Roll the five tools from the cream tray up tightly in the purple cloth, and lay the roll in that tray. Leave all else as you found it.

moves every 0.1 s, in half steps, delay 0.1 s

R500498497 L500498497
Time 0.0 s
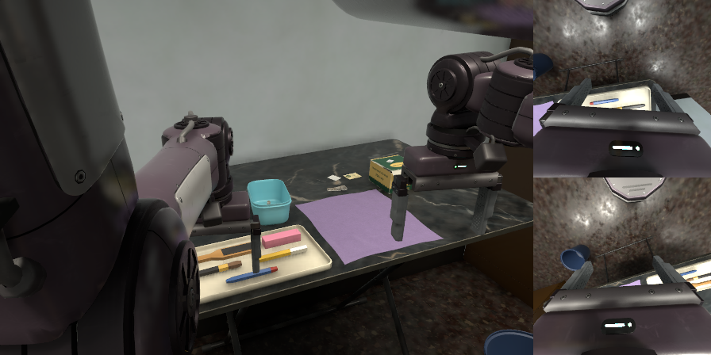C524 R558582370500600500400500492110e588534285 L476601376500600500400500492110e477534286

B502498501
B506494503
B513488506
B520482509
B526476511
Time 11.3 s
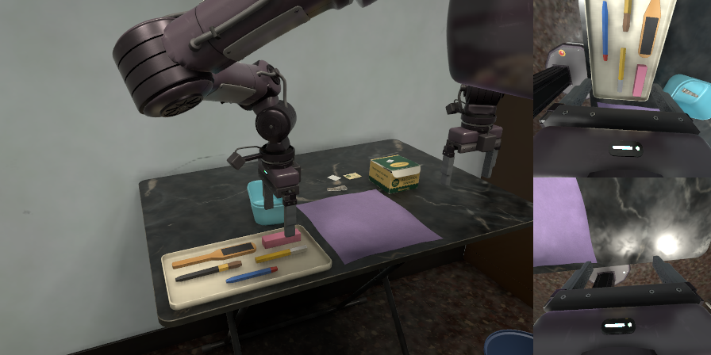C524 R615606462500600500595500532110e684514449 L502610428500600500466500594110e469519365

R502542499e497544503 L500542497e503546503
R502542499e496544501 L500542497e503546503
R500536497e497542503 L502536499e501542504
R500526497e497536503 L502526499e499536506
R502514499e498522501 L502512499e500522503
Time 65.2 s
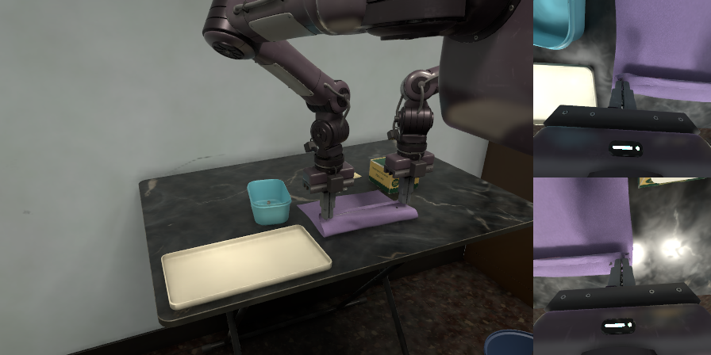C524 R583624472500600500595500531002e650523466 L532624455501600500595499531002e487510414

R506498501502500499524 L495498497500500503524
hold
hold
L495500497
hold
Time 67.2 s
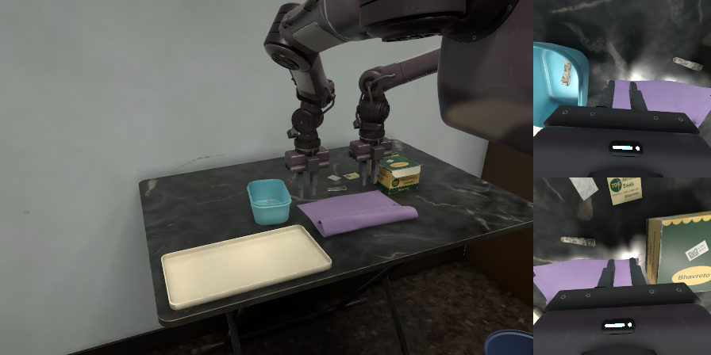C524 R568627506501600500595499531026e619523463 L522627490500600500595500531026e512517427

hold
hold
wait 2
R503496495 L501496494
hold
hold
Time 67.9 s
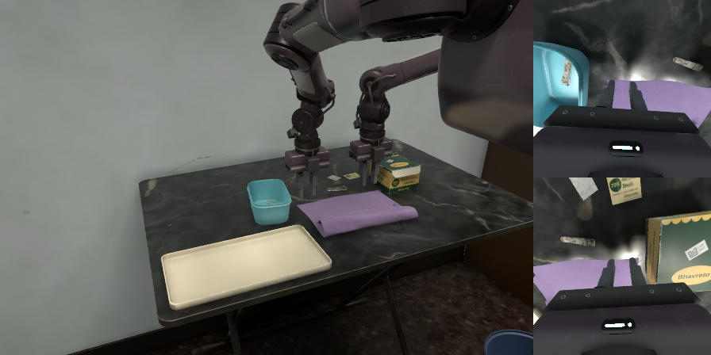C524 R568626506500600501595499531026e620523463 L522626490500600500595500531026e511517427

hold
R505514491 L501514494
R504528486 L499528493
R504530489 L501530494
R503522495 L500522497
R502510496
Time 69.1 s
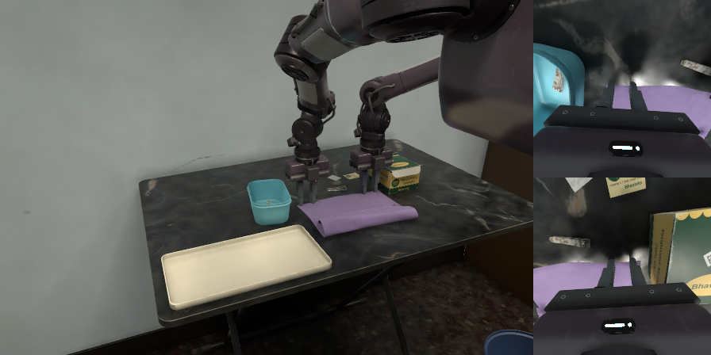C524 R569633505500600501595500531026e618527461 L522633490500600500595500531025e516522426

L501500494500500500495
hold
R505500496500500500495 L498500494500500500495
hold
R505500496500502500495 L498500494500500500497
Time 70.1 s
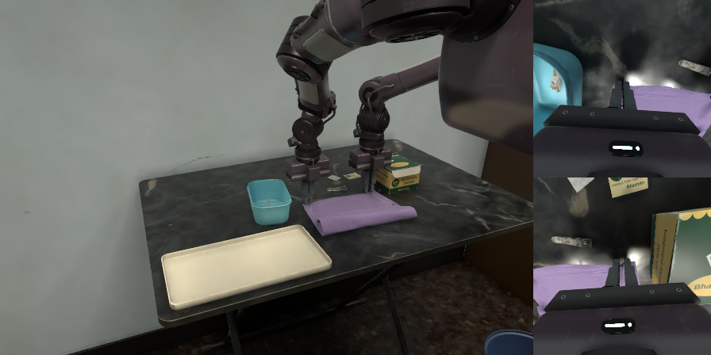C524 R568633505500600500595500531008e617527461 L523633490500600500595500531002e517522427

R512500498500500497497
L492502491500500503505
hold
R510500500502500499505 L491502492
L491502492498498501500
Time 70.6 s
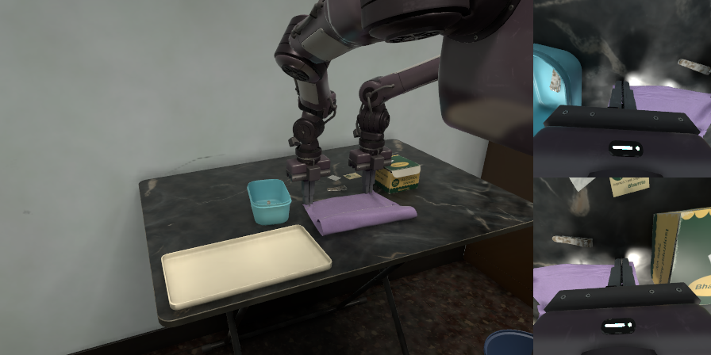C524 R568633504499600500595500531001e617527461 L523633490500600501595500531001e516522427

hold
hold
L491502492500500503500
hold
hold
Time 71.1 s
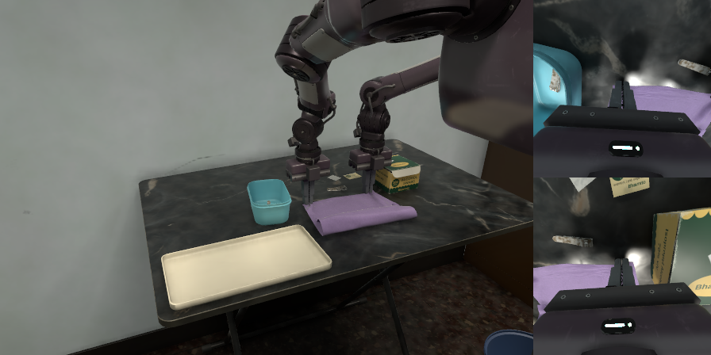C524 R568633504499600500595501532002e618527461 L523633490501600500595499531001e516522427

R515486496500502497500 L497486490
R518468490 L503470485
R520444481500500497500 L502448477
R522430469 L503432466e447440492
R526426456 L508426452e443440487
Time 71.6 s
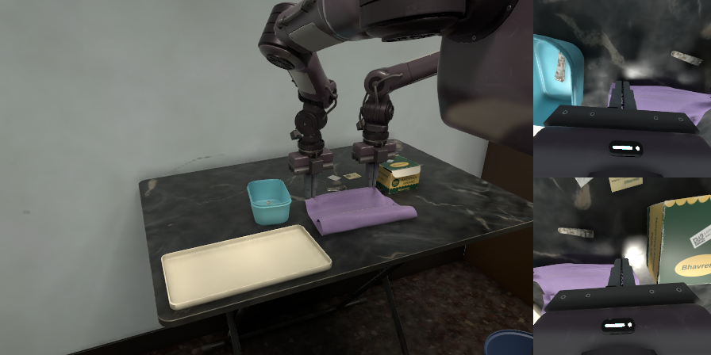C524 R570624501499600500595501531002e625524465 L525625488501600501595499531001e509517426

R528434443e555468517 L510432440
R531444436 L512442433
R533456429 L516454428
R535470422e542480504 L519470420
R537484418e534480503 L521484415
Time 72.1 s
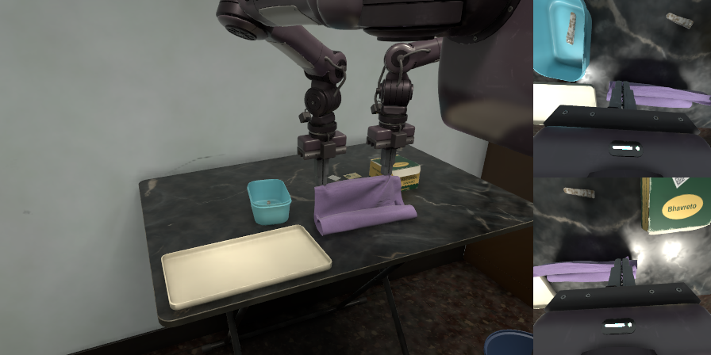C524 R575609484499600500595501531002e643516469 L530609471501600501595499531001e493503419

R535504420e524488501 L520502414
R535520422e516494500 L519518420
R532534435e509506498 L514534432
R526544450 L510546446
R521550462 L504550461
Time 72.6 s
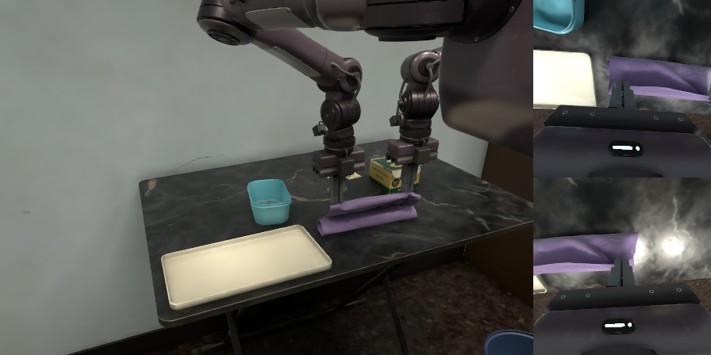C524 R582614464499600500595501531002e650514469 L537614451501600501595499531001e486505414

R517550473 L500550472
R515546483e498532491 L499546480
R512538490e500532490 L497536487
R512522496e499514496 L494520492
Re497502500
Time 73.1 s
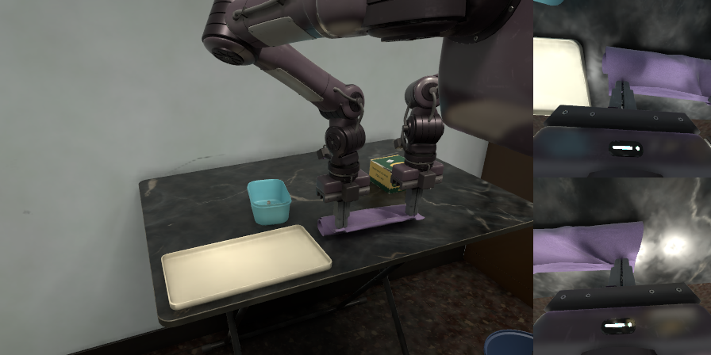C524 R584626458499600500595501531002e650522467 L539626446501600500595499531001e487512414

hold
hold
L492500496
R508500501500500497540 L492500496500500503540
R508500501500500497540 L492500496500500503540
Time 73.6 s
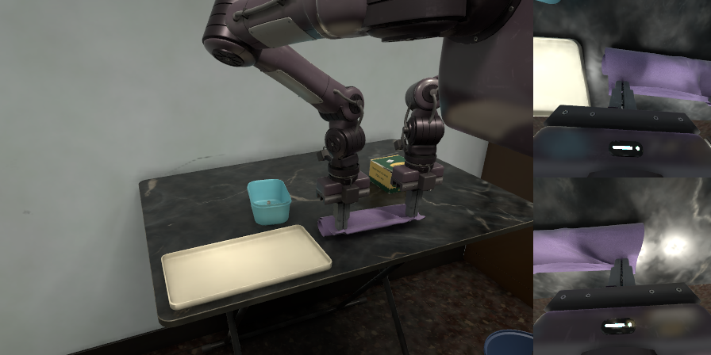C524 R584626459499600500595501531002e650523467 L539626446501600500595499531001e487513414

R508500501502500496540 L492498496500500503540
R510500500502498496540 L492498496500500503540
R500498497500498500540 L499498498500500503540
R499498498500500500540 L500498497500500503540
R500498500500500500530 L502498499500500500538
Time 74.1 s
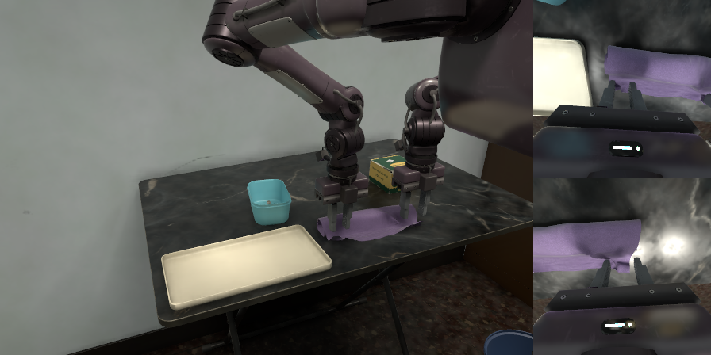C524 R585626459500600500595500531042e650523467 L537626446499600500595500531031e487513414

hold
R500498497
hold
hold
hold
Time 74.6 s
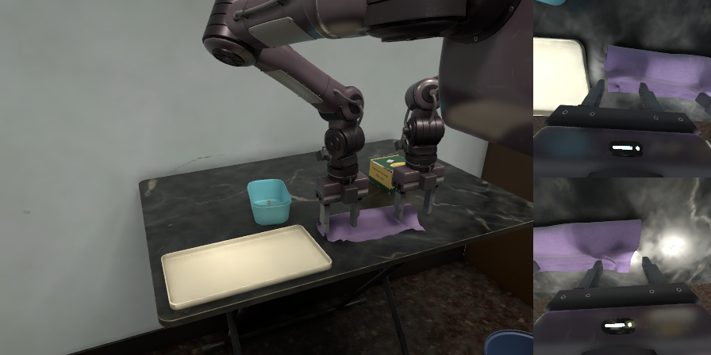C524 R585626459500600500595500531072e650522467 L538626446500600500595500531062e487513414

R502496499 L500498497
R497480500500504500500 L500482500500496500500
R496464501500510500500 L501464504500490500500
R494470502502522499500 L501468504500480500500
R494486502500532500500 L503484503500470500500
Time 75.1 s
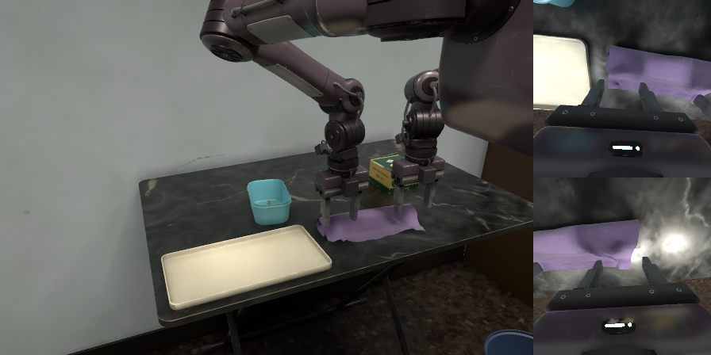C524 R584621459500600500597500526072e650521467 L538621447500600500593500537062e486511413

R493496504500536500500 L503496503500464500500
R493496504500536500500 L502498506500464500500e505506503
R491496502500536500500 L502496506500464500500
R490496503501536502500 L504496507500464500500
R491498502502536499500 L502498506500464500500
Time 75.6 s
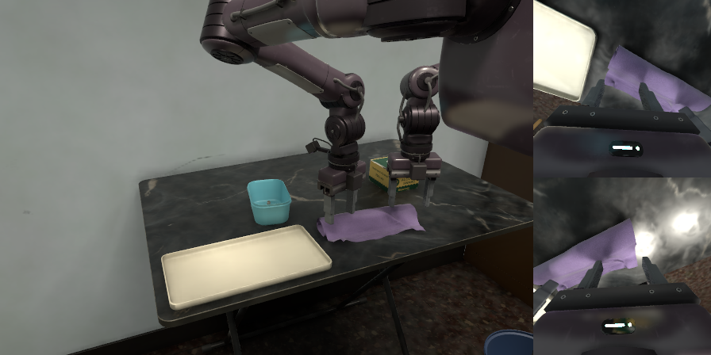C524 R581620461500600500600500491072e649522467 L538620449500600500575500566062e486512413

R491498502500536500500 L502498506501464502500
R490496503500536500500 L502496506501464502500
R491496505500536500500 L504496505500464500500
R490498503500536500500 L502496506500464500500
R491498502500536500500 L501498507500464500500
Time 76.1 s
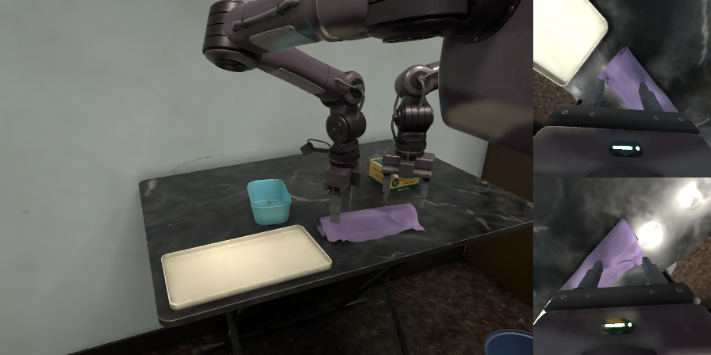C524 R579619462500600500590500457072e648525466 L539619451500600500548500588062e486515413

R491496502500536500500e484488505 L502498506500464500500
R491496505502536499500e481482508 L502498506500464500500
R491496505502536499500e486496501 L504496507500464500500
R491498502500536500500e490504498 L502496506500464500500
R491498502500536500500e492502499 L502496506500464500500
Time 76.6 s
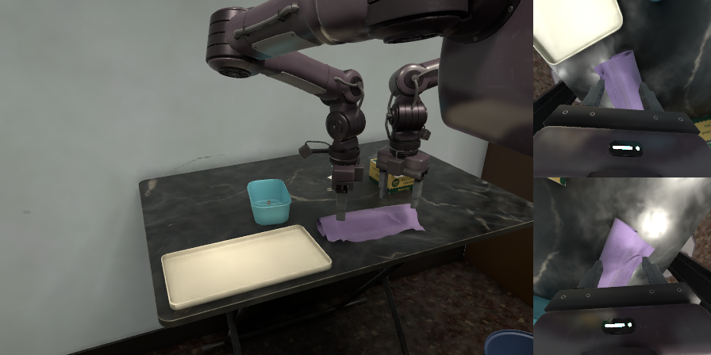C524 R576619463501600500570499428072e645524467 L539619453500600499514501599062e487517412

R490496503500536500500e485490504 L502498506500464500500
R491496505500536500500e485490504 L502498506500464500500
R493496504500534500500e490500500 L502496506500464500500
R491498502501530502500 L504496505501470502500
R493498501501524502500 L503498503501476502500
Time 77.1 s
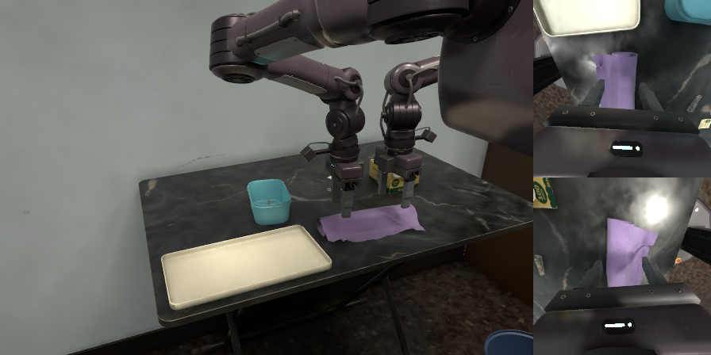C524 R573618465501600499542499409072e642523467 L540619455500600499479501598062e488520412

R497498500500516500500 L501498502500484500500
R500498500500510500500 L501498502500492500500
L502498499500496500500
hold
hold
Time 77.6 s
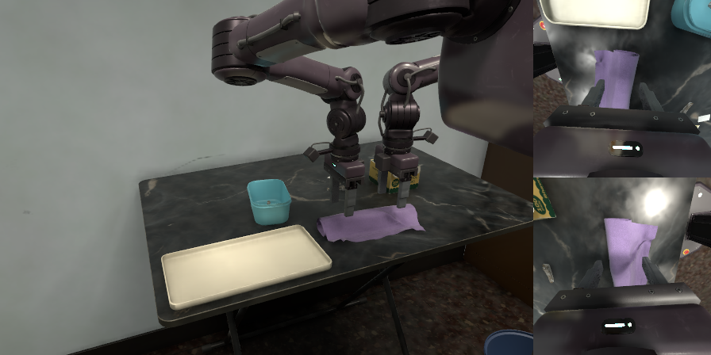C524 R572618465500600500531500405072e642524467 L540618456500600499469500595062e488521412

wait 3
R499500498 L500500500
hold
hold
R502498499 L502498499
hold
hold
R503498500 L503498500 B500501500
R506498501 L506498501 B500502500
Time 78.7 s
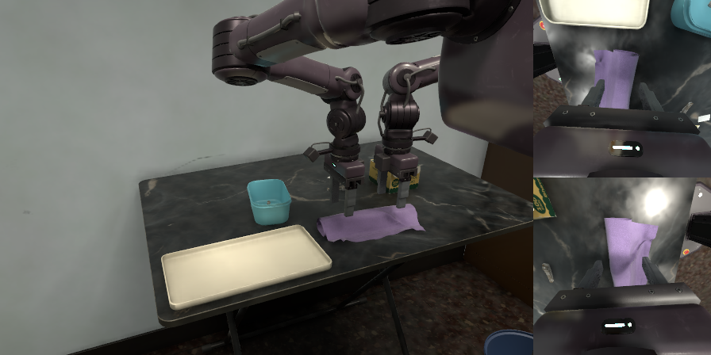C524 R572618465500600500531500405072e641524467 L540618456500600499469500595062e489521412

R508498501 L508498501 B500504500
R510498502 L511500501 B500506500
R513500503 L513500503 B500507500
R515500503 L515498503 B500508500
R519498505 L519498505 B500510500
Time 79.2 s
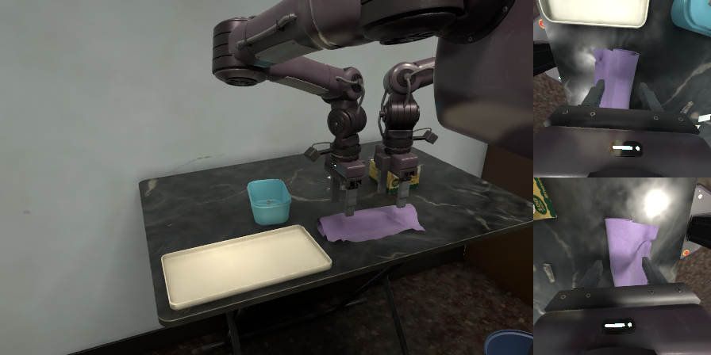C524 R572618466500600500531500405072e642524466 L540619456500600499469500595062e488521413

R522498505 L521498506e518494516 B500511500
R523498507 L522498505e521496516 B500512500
R525498508 L523498507 B500513500
R526500507 L526500507 B500515500
R526500507 L528500508 B500515500
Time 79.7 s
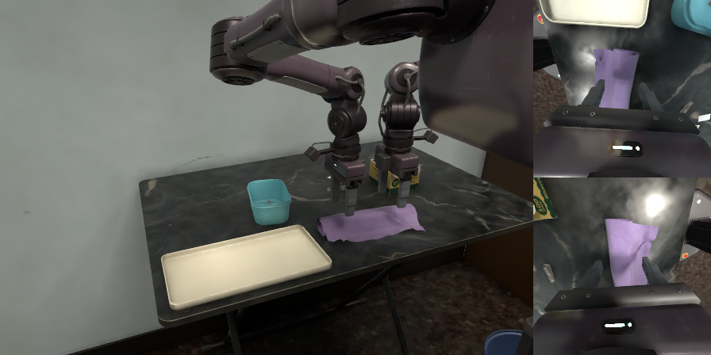C524 R573618466500600500531500405072e641523463 L540618456500600499469500595062e487521415

R528498508 L529498510 B500515500
R529498510 L530498509 B500516500
R532498510 L530498509 B500516500
R530498509 L529498507 B500516500
R529498507 L528498508 B500516500
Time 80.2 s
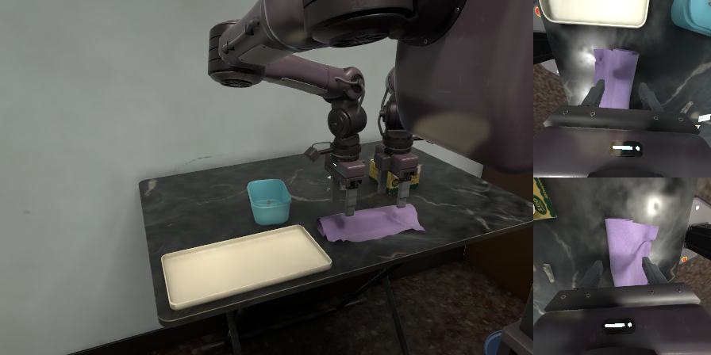C524 R573618466500600500531500405072e641522460 L540618456500600499469500595062e486522415

R529498507 L528500508 B500516500
R528500508 L528500508 B500515500
R525500508 L528498508 B500514500
R525498508 L525498508 B500513500
R523498507 L522498505 B500512500
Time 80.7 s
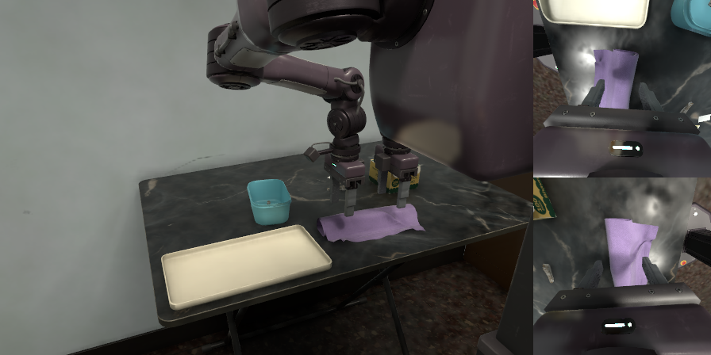C524 R572619466500600500531500405072e640520455 L540619456500600499469501595062e486523416

R521498506 L521498504 B500511500
R518498503 L518498506 B500510500
R515498503 L515498506 B500509500
R513498503e501492502 L513498503 B500508500
R510498502 L511498501 B500506500
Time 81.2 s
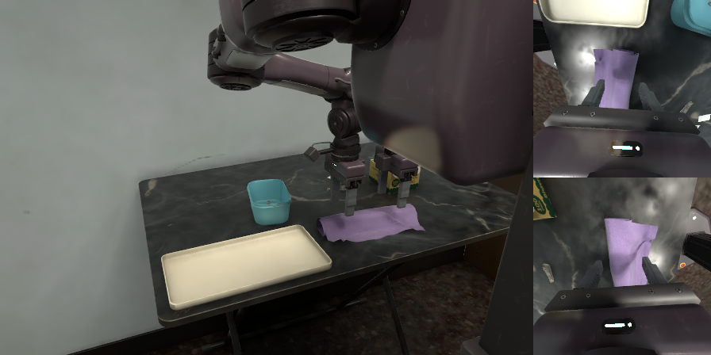C524 R572618465500600500531500405072e639519452 L540618456500600499469501595062e486524415

R508498501 L506498501 B500505500
L504498499
R502498499
hold
hold
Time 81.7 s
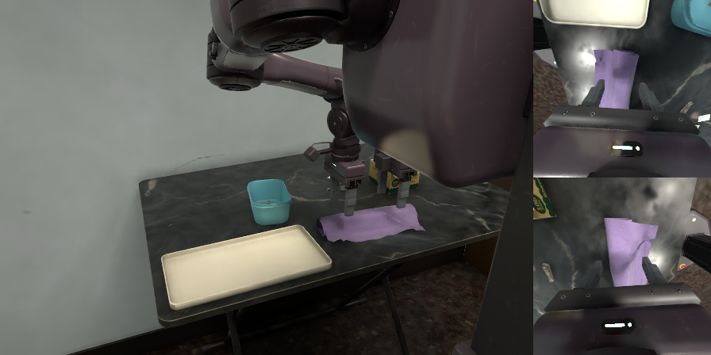C524 R572618465500600500531500405072e638518451 L540618456500600499469500595062e486524415

hold
hold
R497518497500500500497 L497512497502500499497
R497540497 L496526498
R497546497 L496528498
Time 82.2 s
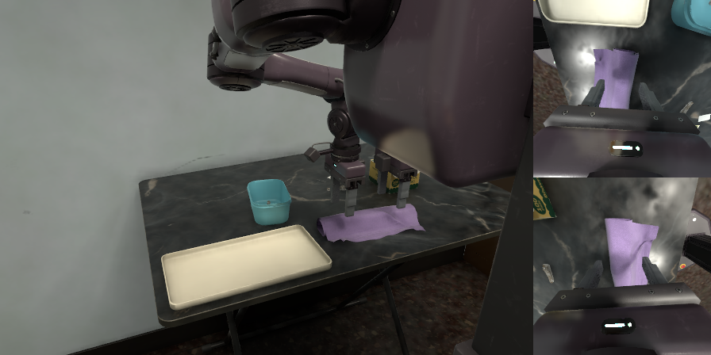C524 R572620466500600500531500405072e637519451 L540620456500600500469500595062e486524415

R497542500 L497522497
R497534497503500500497 L499518496500500500497
R499524496 L499516496
R500512497500500500497 L500508497500500500497
hold
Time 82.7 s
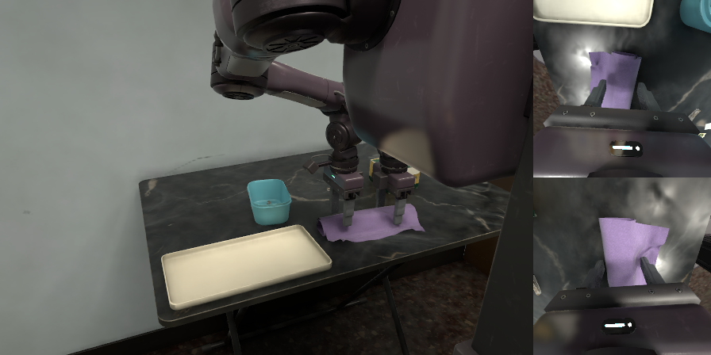C524 R572631465500600500531500405066e635524450 L540626456500600500469500595056e487527414

R499498498500500500497 L499498498502500499497
hold
R497498497500500500497 L497498497500500500497
hold
R499498498502500499497 L500498497500500500497
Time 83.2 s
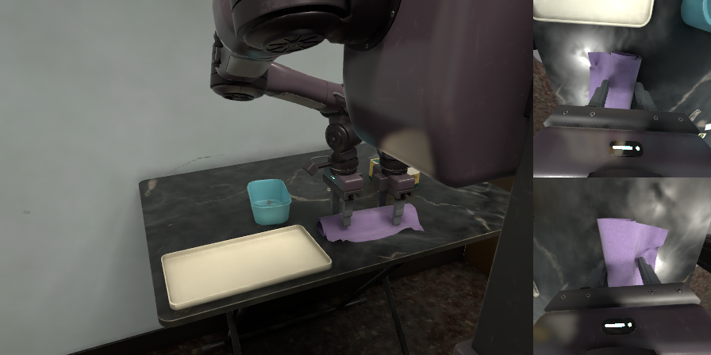C524 R572632465500600500531500405057e634524450 L540626456500600500469500595047e487527414

hold
R500498497500500500497 L497498497501500502497
hold
R499498498500500500497 L500500497500500500497
L500500497
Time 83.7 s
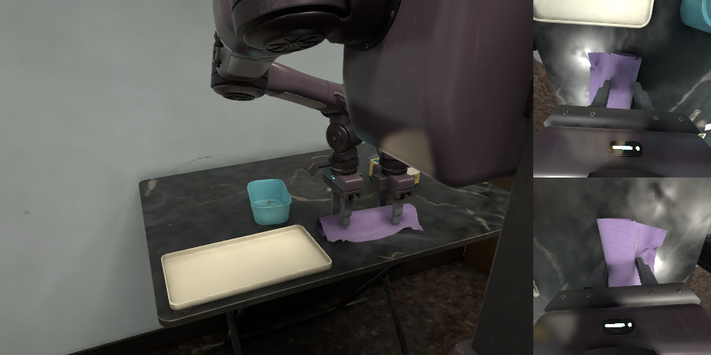C524 R572632465500600500531500405051e634524450 L540626456500600500469500595041e487527414

R499498498500500500497 L497498497500500500497
hold
R500498497500500500497 L499498498502500499497
hold
R500498497500500500497 L500498497500500500497
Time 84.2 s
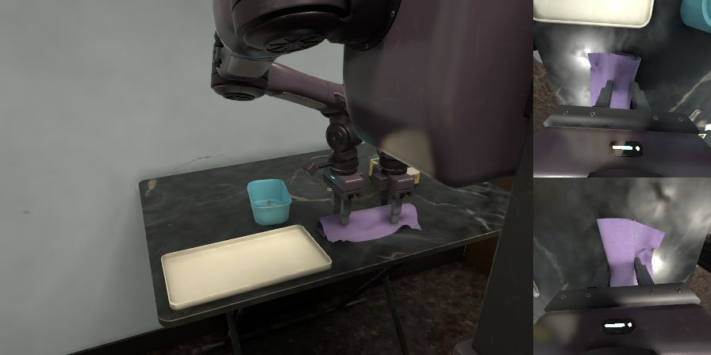C524 R572632466500600500531500405042e634524450 L540627456500600500469500595032e487527414

hold
R499498498500500500497 L500498497500500500497
hold
R497498497502500499497 L497498497500500500497
hold
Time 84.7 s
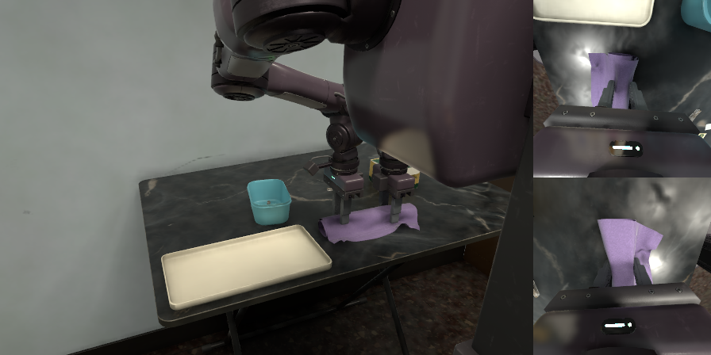C524 R572632466500600500531500405037e634524450 L540626456500600500469500595026e487527414

L497500497500500500497
hold
hold
hold
hold
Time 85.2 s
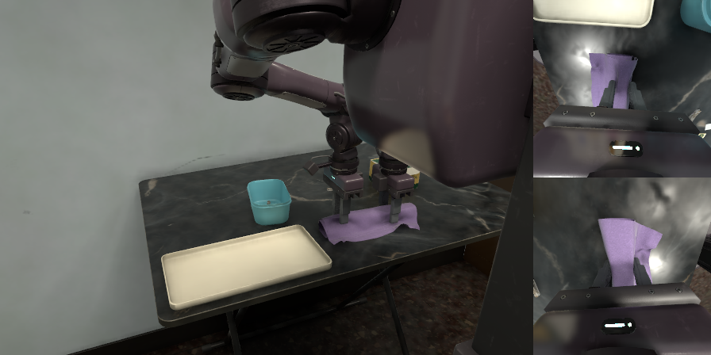C524 R572631466501600500531500405037e634524450 L540626456500600500469500595024e487527414

L499500498
R500496497 L499496498
R500482497 L499484498
R499466498 L499468498
R499450498 L500452497500500500497
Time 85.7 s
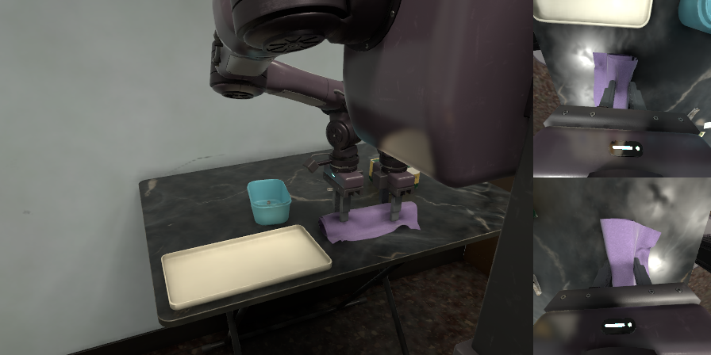C524 R572629466501600500531500405037e634524450 L540624456500600500469500595023e487527414

R499444496 L500444497
R499448496 L499446498e489460509
R499460496 L499458498e496462511
R499478498 Le499478506
L500494497
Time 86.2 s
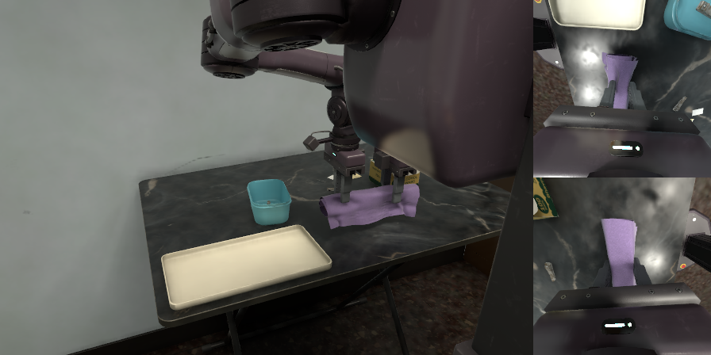C524 R572617466501600500531500405037e638518451 L540612456500600500469500595023e484519416

L499498498
hold
hold
hold
hold
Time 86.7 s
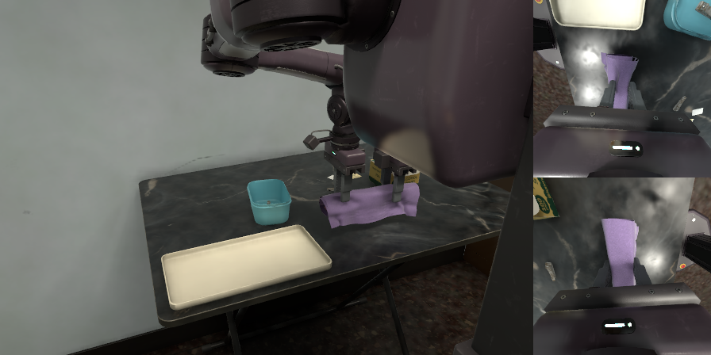C524 R572617466501600500531500405037e638518451 L540611456500600500469500595023e484518416

hold
R499498496
hold
hold
hold
R497498497
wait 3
